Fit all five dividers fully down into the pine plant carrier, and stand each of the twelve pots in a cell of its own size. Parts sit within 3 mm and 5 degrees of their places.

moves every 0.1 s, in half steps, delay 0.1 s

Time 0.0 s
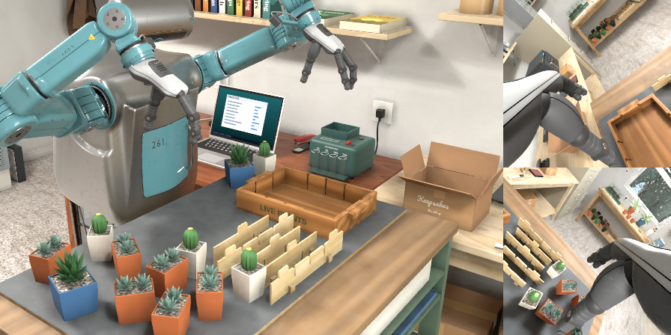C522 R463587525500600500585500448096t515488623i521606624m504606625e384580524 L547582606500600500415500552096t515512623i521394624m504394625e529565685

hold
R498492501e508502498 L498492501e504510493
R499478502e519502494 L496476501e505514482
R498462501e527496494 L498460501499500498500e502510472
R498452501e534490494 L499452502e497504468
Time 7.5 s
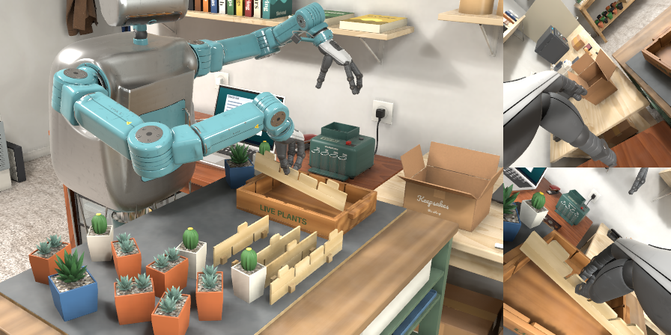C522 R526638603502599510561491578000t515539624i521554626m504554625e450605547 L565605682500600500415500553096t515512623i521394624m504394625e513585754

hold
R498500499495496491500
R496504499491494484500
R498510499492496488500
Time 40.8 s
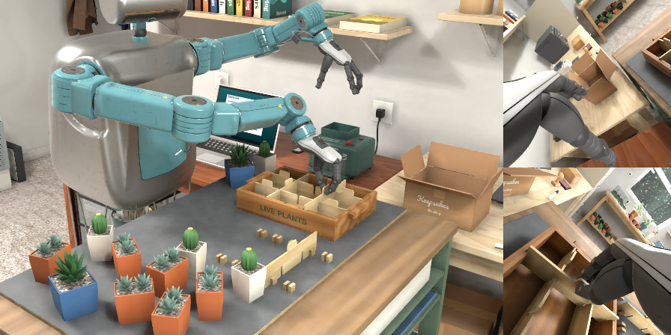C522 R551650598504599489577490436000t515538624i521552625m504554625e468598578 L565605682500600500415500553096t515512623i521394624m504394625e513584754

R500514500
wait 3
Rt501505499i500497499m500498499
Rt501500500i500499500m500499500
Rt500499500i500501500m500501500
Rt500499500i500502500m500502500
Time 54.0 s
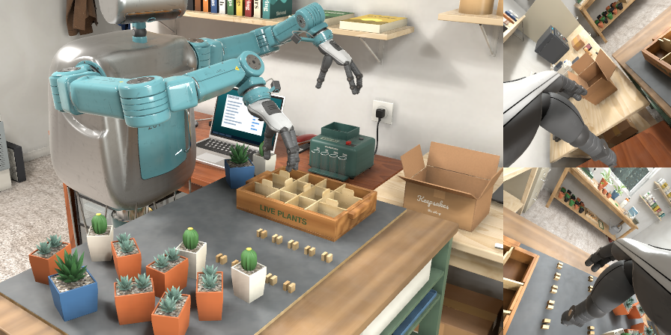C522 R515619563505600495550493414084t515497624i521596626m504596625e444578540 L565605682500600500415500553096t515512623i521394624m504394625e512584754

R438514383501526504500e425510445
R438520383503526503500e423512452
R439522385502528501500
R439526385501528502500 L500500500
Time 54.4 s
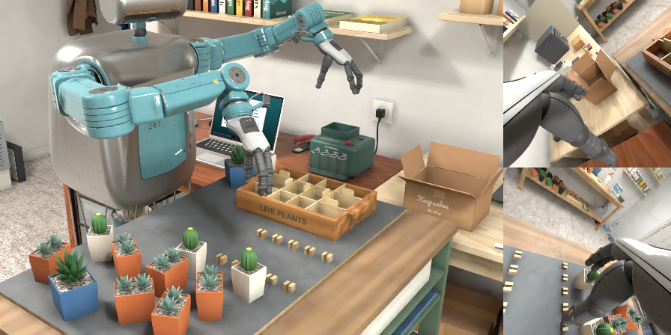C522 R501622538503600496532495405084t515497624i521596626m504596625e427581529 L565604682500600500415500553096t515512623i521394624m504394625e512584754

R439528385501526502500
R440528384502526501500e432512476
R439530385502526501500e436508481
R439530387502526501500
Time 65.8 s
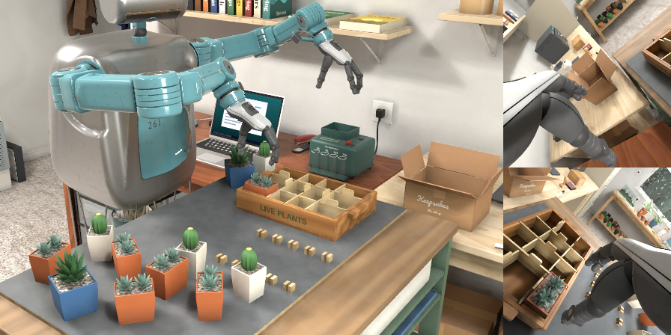C522 R504623598502600500583498445084t515497625i521596626m504596626e447573543 L565605682500600500415500553096t515512623i521394624m504394625e512584754

R443470386501476502500
R440488382501476502500e352510417
R439502380499476502500
R440510382498474501500
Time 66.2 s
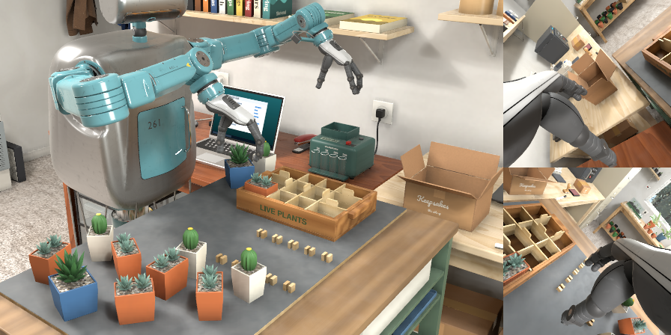C522 R491618574501600501592499460084t515497625i521596626m504596626e416575526 L565605682500600500415500553096t515512623i521394624m504394625e512584754

R442518382500474500500
R441522380501476502500
R442526382499476502500
R440530384498476501500
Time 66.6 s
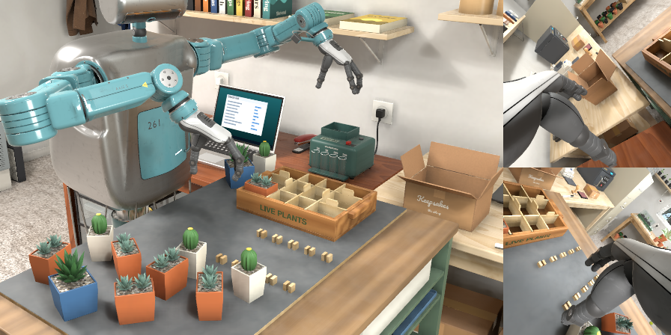C522 R479621549501600501597499478084t515497625i521596626m504596626e386583523 L565605682500600500415500553096t515512623i521394624m504394625e512584754

R440532384498476501500
R442534382498474501500
R442534384498474501500
R443536386498476501500
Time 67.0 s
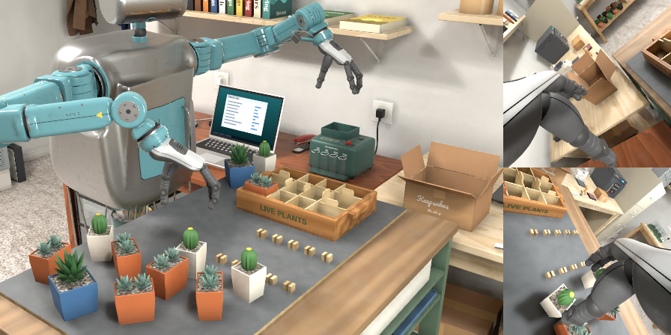C522 R466628525501600501600499496084t515497625i521596626m504596626e369586527 L565605682500600500415500553096t515512623i521394624m504394625e512584754

R443534386498476501500
R443532387498474501500
R449526398498476501500
R457520413498480501500
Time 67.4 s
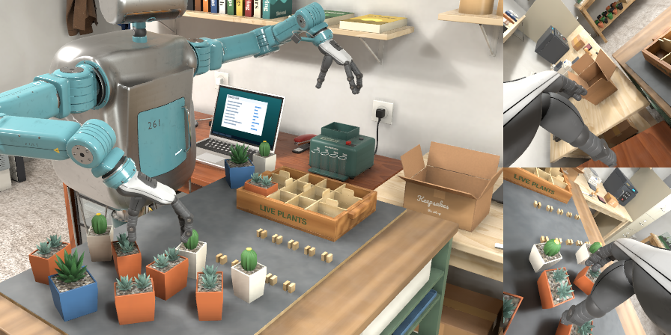C522 R454635501501600501599499513084t515497625i521596626m504596626e368587528 L565605682500600500415500553096t515512623i521394624m504394625e512584754

R468512434498486501500
R478506454498490501500
R489502476
hold
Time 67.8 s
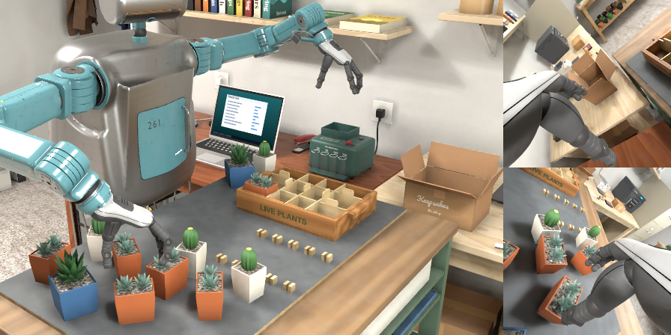C522 R448638489501600500597499522084t515497625i521596626m504596626e371588526 L565605682500600500415500553096t515512623i521394624m504394625e512584754

R500500500
hold
R500504500
R498522501499498502500
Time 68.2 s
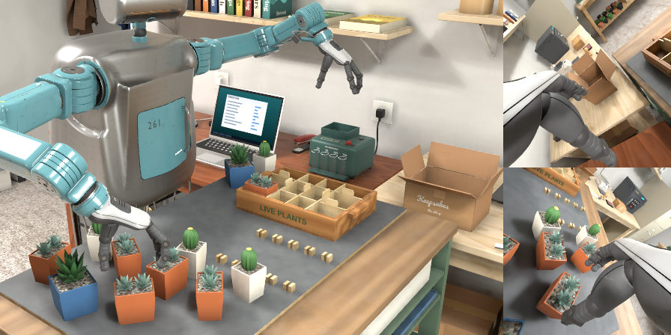C522 R448638488501600500597500522084t515497625i521596626m504596626e371588526 L565605682500600500415500553096t515512623i521394624m504394625e513584754

R497542503
R499554502
R500556500
R500548500
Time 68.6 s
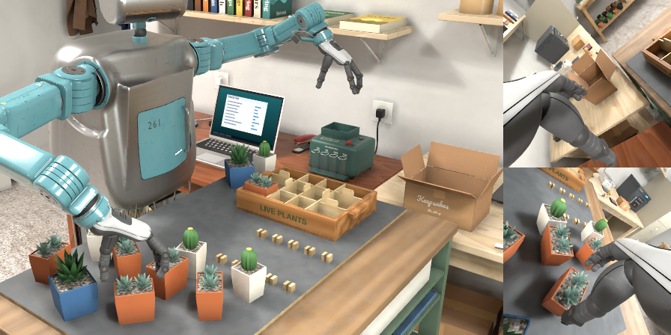C522 R447646489499600499597501523084t515497625i521596626m504596626e372590526 L565605682500600500415500553096t515512623i521394624m504394625e513584754

R500536500
R500518500
hold
hold
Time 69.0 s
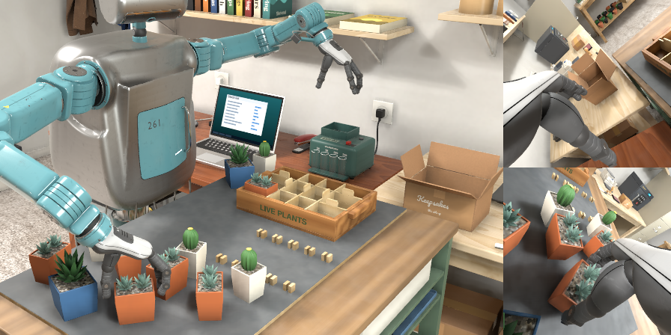C522 R447653489499600499597501523084t515498625i521596626m504596626e373591526 L565605682500600500415500553096t515512623i521394624m504394625e512584754

Rt500502500i500498500m500498500
Rt500504500i500496500m500495500
Rt500504500i500496500
Rt500504500i500496500m500495500
Rt500504500i500496500m500495500
Rt500504500i500496500m500495500
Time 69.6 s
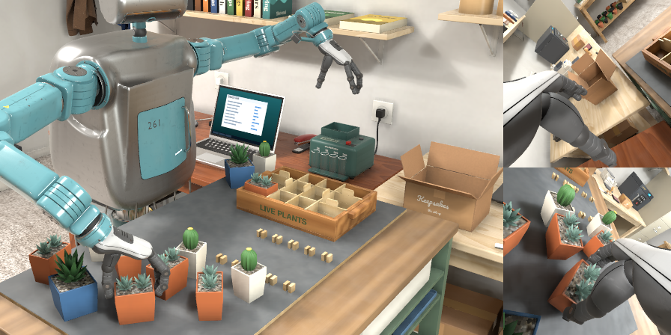C522 R447653489499600499597501523071t515504625i521590626m504589626e373591526 L565605682500600500415500553096t515512623i521394624m504394625e512584754

Rt500504500i500496500m500500499
Rt500499500i500501500m500501500
Rt500504500i500498500m500498500
Rt500509500i500494500m500496500
R500498500t500514500i500491500m500494500
R500488500
R500474500t501514500i499491500m500494499
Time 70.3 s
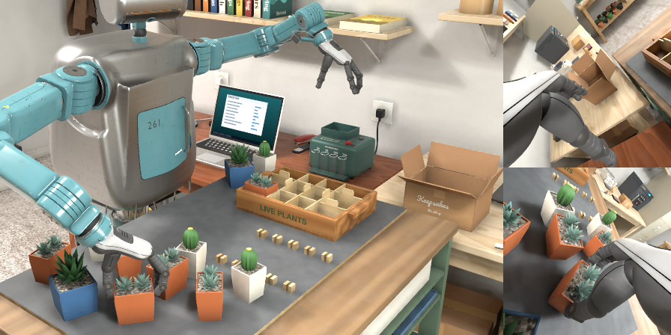C522 R447652489499600499597501523068t515506625i521588625m504588626e373590526 L565605682500600500415500553096t515512623i521394624m504394625e513584754

R500452500
R500430500
R506404505500502500500
R515388514500504500500
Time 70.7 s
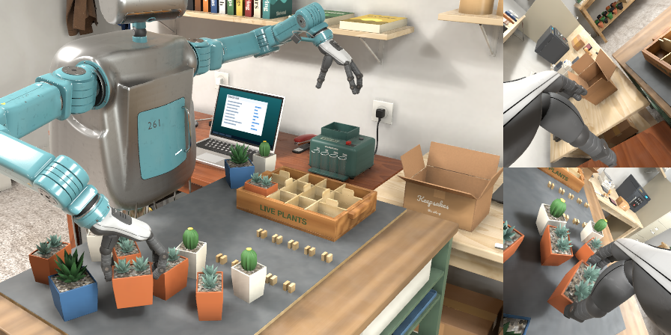C522 R448638489500600499597501523067t515505625i521588625m504588625e371588526 L565605682500600500415500553096t515512623i521394624m504394625e513584754

R532384530500508500500
R552394547500512500500
R573416564500518500500
R585438577502522499500e536484489
